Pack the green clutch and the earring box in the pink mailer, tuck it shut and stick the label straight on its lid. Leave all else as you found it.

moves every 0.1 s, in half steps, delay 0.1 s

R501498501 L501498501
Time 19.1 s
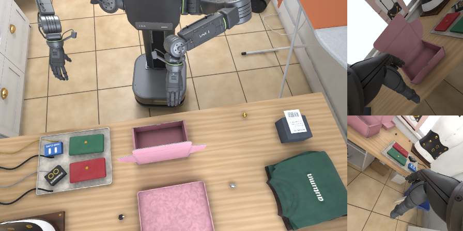C568 R379717392500600500497500400080t513490603i518589604m503590605r489590602l476588586e356662487 L498700354500600500503500600081t513510603i518411604m503410605r489410602l476412586e562653420

R501494501 L501494501
R501486501e500488497 L501486501e499488499
R503472503e499474499 L503472503e500474500
R503456503e499458499 L503456503e500458500
R501442504e500450500 L503442503e500448500
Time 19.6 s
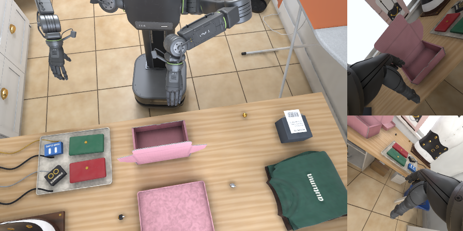C568 R379715392500600500497500400080t513490603i518589604m503590605r489590602l476588586e356661486 L498698354500600500503500600081t513510603i518411604m503410605r489410602l476412586e562651420

R501432501e500444500 L503434503e497444500
R501434501e501444499 L501436501e499444499
R501438501e500444497 L501440501e499446499
R501444501e499446499 L501444501e499446499
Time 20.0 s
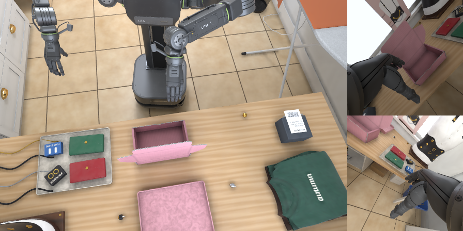C568 R379706392500600500497500400080t513490603i518589604m503590605r489590602l476588586e356652487 L498688354500600500503500600081t513510603i518411604m503410605r489410602l476412586e562643421

R501444501e499446499 L503444503e499446499
R503444503e499446499 L503444503e500446500
R503446503e499446499 L503446503e499446499
R503444503e499446499 L503444503e499446499
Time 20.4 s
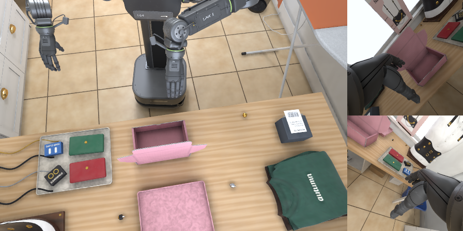C568 R379696392500600500497500400080t513490603i518589604m503590605r489590602l476588586e356643487 L498679354500600500503500600081t513510603i518411604m503410605r489410602l476412586e562634421

R500444503e499446499 L501446501e499446499
R500442503e499446499 L501444501e499446499
R501444501e499446499 L501446501e499446499
R503444503e500446497 L503444503e499446499
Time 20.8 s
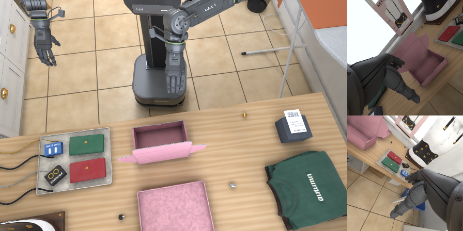C568 R379688392500600500497500400080t513490603i518589604m503590605r489590602l476588586e356634487 L498670354500600500503500600081t513510603i518411604m503410605r489410602l476412586e562625421

R503446503e500446497 L503446503e499448499
R503452503e500448497 L503452503e500450497
R503464503e499456496 L503466503e501458496
hold
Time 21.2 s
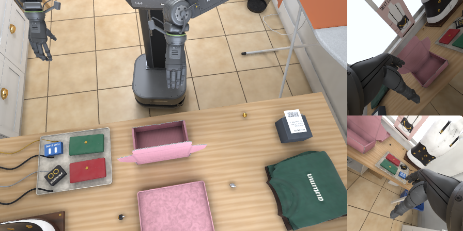C568 R379679392500600500497500400080t513490603i518589604m503590605r489590602l476588586e356625487 L498661354500600500503500600081t513510603i518411604m503410605r489410602l476412586e562616421

hold
L501496501
hold
hold
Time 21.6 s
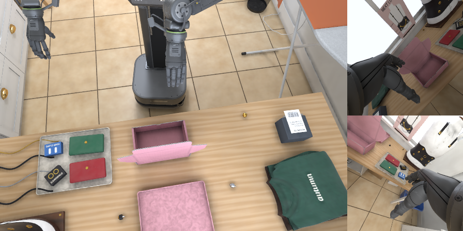C568 R379677392500600500497500400080t513490603i518589604m503590605r489590602l476588586e356622486 L498659354500600500503500600081t513510603i518411604m503410605r489410602l476412586e562613420

hold
hold
B503499501
B510498505
B521495510
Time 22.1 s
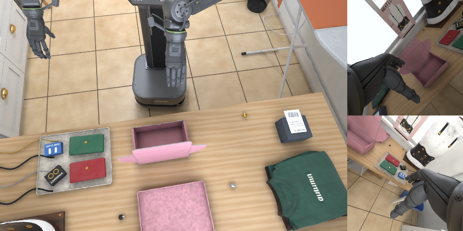C568 R379677392500600500497500400080t513490603i518589604m503590605r489590602l476588586e356622486 L498659354500600500503500600081t513510603i518411604m503410605r489410602l476412586e562613420

B532493514
B541491518
B547490521
B552489524
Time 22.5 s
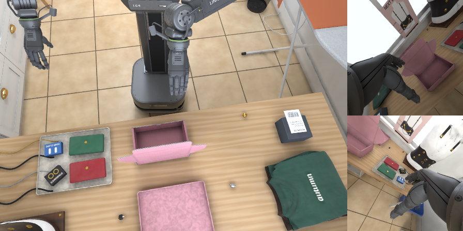C568 R380676377500600500501500400080t513490603i518589604m503590605r489590602l476588586e353622469 L501659343500600500499500600081t513510603i518411604m503410605r489410602l476412586e562613411

B555489525
B556488525
B555488524
B552489523
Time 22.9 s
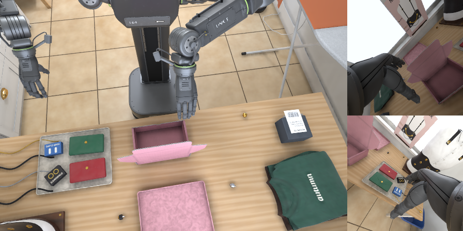C568 R384677346500600500508500400080t513490603i518589604m503590605r489590602l476588586e350622438 L506659321500600500492500600081t513510603i518411604m503410605r489410602l476412586e563613395

B546491521
B538492518
B529494513
B519496508
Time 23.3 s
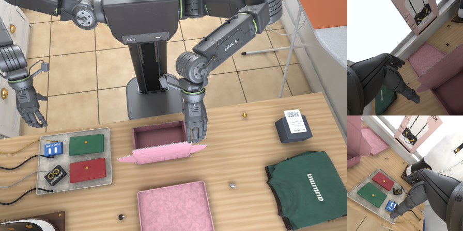C568 R389677320500600501514501401080t513490603i518589604m503590605r489590602l476588586e350622410 L513660303500600501485499599081t513510603i518411604m503410605r489410602l476412586e564612381

B508498504
hold
hold
hold
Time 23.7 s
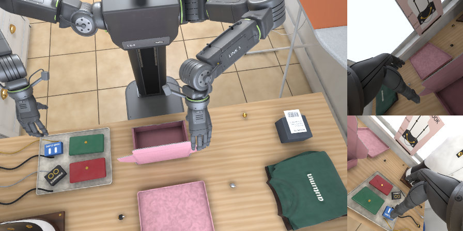C568 R390677315500600500516500401080t513490603i518589604m503590605r489590602l476588586e350622404 L514659299500600500484500599081t513510603i518411604m503410605r489410602l476412586e565612377

hold
hold
hold
hold
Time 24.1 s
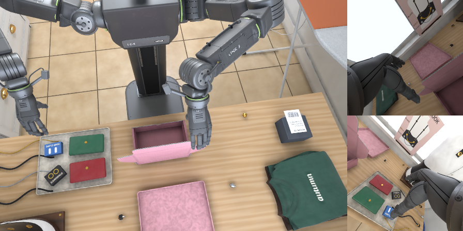C568 R390677315500600500516500401080t513490603i518589604m503590605r489590602l476588586e350622403 L514659299500600500484500599081t513510603i518411604m503410605r489410602l476412586e565613377

hold
Lt500501500i500499500
Lt500505498i500494497m500497498r500499499
Lt498512493i500487493m500490494r500493497l500497498
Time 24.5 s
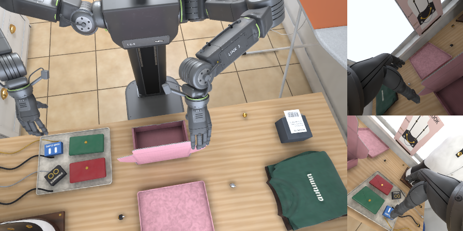C568 R390677315500600500516500401080t513490603i518589604m503590605r489590602l476588586e350622403 L514659300500600500484500599081t513511603i518411604m503410605r489410602l476412586e565612377

L501500501t499517490i500482489m500486492r500486492l499491493
Lt499516488i500483488m500485490r500484489l499488490
Lt501510491i500488490m500491493l498487488
Li500492492m500492493r500494495
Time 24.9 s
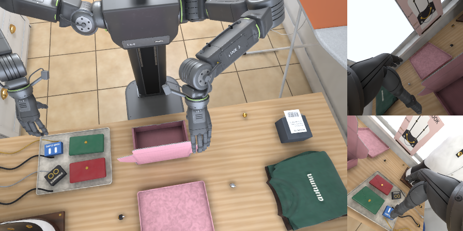C568 R390677315500600500516500401080t513490603i518589604m503590605r489590602l476588586e350622403 L514659299500600500484500599081t512526594i518397597m503397598r489398595l476406581e565613377

Lt501502498i500495495r500495496
Li500498497r500496497l499497496
Rt500499500i500501500 Ll499497496
Rt500495498i500506497m500503498r500501499
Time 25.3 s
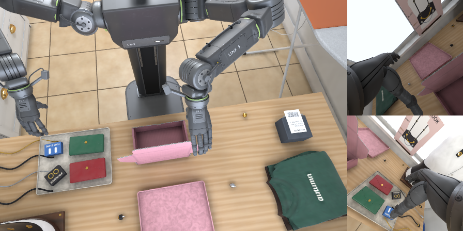C568 R390677315500600500516500401080t513490603i518589604m503590605r489590602l476588586e350622403 L514659299500600500484500599081t513531589i518389590m503390591r489390589l475397573e565613377

Rt498488493i500510494m500510494r500507496l500503498
Rt499483489i500517489m500514491r500514492l499510493
Rt500484488i500517488m500515490r500516489l499512490
Ri500513490r500511492l498513488
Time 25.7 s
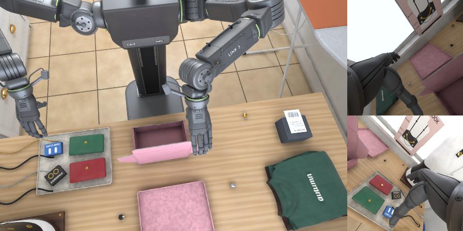C568 R390677315500600500516500401080t511476596i518599600m503600599r489599597l476593582e350622403 L514659299500600500484500599081t513531589i518390590m503390591r489389588l474396571e565613377

Ri500507492m500508493r500507494
Rt500498498m500505496r500506496
Rt501499499r500504497l499504496
R503510503t500504504i500493506m500494505r500494505l502495505 L507506510500500503500t500495504i500505504m500505504r500505504l502505505
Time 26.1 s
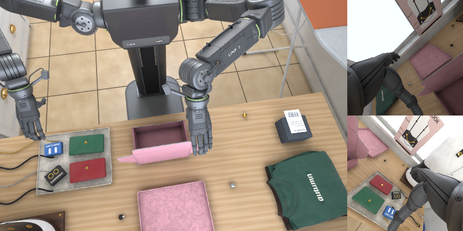C568 R390677315500600500516500401080t512469589i518609590m503610591r489610589l474603572e350622403 L514659299500600500484500599081t513531589i518390590m503390591r489389588l474396571e565613377

R507534502t500510508i500489509m500488509r500488509l502496505 L514524526497500508500t500490508i500511509m500510509r500511508l502510510
R513564499500502500500t500511509i500489509m500488509l502492508 L526546544497500517500t500489508i500512509m500511509r500512509l502511510
R517592497t500509506i500494504m500495504r500494504l501496504 L536566563497500523500t500491506i500513508m500512508r500512508l501511509
R521612496t500503503m500500499l500496503 L545580576495500527500i500514508m500513507r500512507l500510507
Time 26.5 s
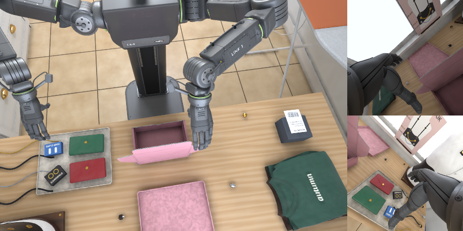C568 R391683315500600500516500401080t512478597i518600598m503600599r489600597l476597579e349623402 L516664303495600499484500599081t513522597i518400598m503399599r489399596l477408583e569614379

R521622496500502500500t500503501i500493503m500497501r500499500 L547590583495500530500t500497502i500512506m500513505r500512505l500511506e593566571
R521626496t500497497i500499500m500498501 L548592587494500531500t500496502i500511504m500512503r500511503l500509505e592578581
R520628495499504501500t500501500m500498502 L546594589495500532500t500494503i500511502m500511501r500510501l500508504e585586588
R518628496t500510504i500498501m500500499 L544594589495500532500t500492504i500510501m500511501r500512500l500507503e577594595
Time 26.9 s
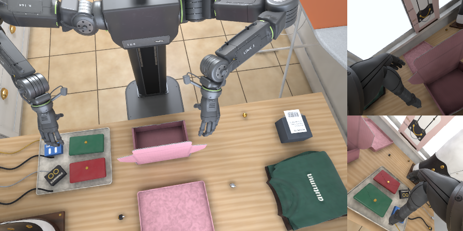C568 R394703313500600501515501401080t512480598i518595600m503598600r489598597l476595580e347633394 L524678316479598495484501599081t513516600i517415605m503414605r489414602l477419590e584625390

R520628495497504500500t500500501i500501500m500500501 L545594587497500531500t500491504i500512500m500513500r500513500l500510502
R520626495t500502500m500499500 L544592586497500531500t500489503i500511500m500512500r500513500l500506501
R518622496t500495498m500500501 L544588583495502530500t500489502i500511500m500511500r500511500l500504500e544606621
R517608497499502501500t500498499 L538576574495500527500t500491500i500505500m500505500r500505500l500503499e529598611
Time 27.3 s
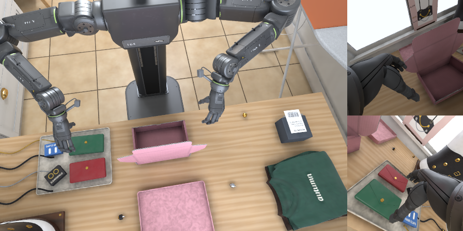C568 R397724312500600500513500401080t512483600i518596600m503597600r489598597l476595580e344657389 L530693329462592493483501599064t513505605i517429605m503429605r489429602l477429592e596641406

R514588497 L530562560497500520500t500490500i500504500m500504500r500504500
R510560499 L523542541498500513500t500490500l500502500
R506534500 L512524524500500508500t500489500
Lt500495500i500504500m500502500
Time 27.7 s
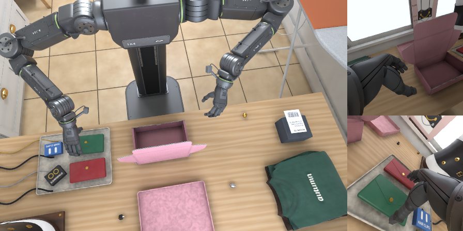C568 R400738312500600500512500401080t512481599i518597600m503598601r489598597l476595580e347676389 L535703339452587491484501599047t513494605i517434605m503434605r489434602l477432592e600654423

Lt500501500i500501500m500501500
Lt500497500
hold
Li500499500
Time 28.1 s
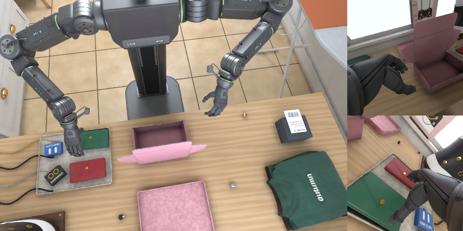C568 R400739311500600500512500401080t512481599i518597600m503598601r489598597l476595580e348677390 L535704339450586491483501599042t513490605i517435606m503435605r489434602l477432592e600655425

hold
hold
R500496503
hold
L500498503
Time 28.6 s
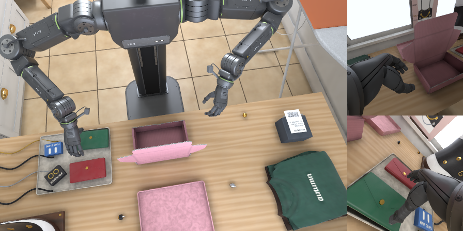C568 R400739311500600500512500401080t512481599i518597600m503598601r489598597l476595580e348677390 L535704339450586491483501599040t513487605i517435606m503435605r489434602l477432592e600655425

hold
hold
R511508517500502500500
R522520532
R528536540
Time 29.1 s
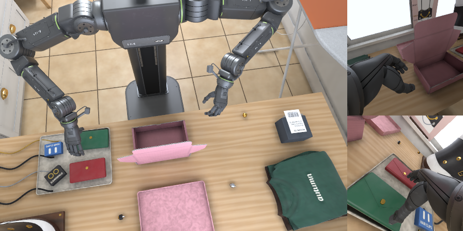C568 R400740313500600500512500401080t512481599i518597600m503598601r489598597l476595580e348677390 L535704339450586491483501599040t513487605i517435606m503435605r489434602l477432592e600655425

R523546536
R515550524501500499500
R508548511
R503544506
